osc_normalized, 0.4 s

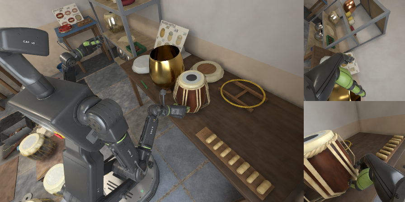R 410 -385 124, 76 0 -65, -1 -100 0, 23, tips 15 21 124, 15 73 126, 7 44 72, -10 41 63, -22 40 57. L 491 160 490, 65 -75 11, -76 -63 17, 96, tips 15 12 123, 21 -106 124, 4 -106 125, -13 -107 122, -28 -104 102. Base. Camera -114 -544 821, 54 40 -74, 41 -89 -17

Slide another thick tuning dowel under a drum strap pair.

[-0.290, -0.097, 0.026, -0.021, 0.012, -0.113, 0.58, 0.000, 0.000, 0.000, 0.000, 0.000, 0.000, -0.006, 0.000, 0.009, 0.001, 0.000, 0.009, 0.006, -0.003, 0.010, -0.002, 0.003, 0.000, 0.000, 0.000, 0.000, -1.00, 0.000, 0.000, 0.000, 0.000, 0.000, 0.000, 0.000, 0.000, 0.000, 0.000, 0.000, 0.000, 0.000, 0.000, 0.000, 0.000, 0.000, 0.000]
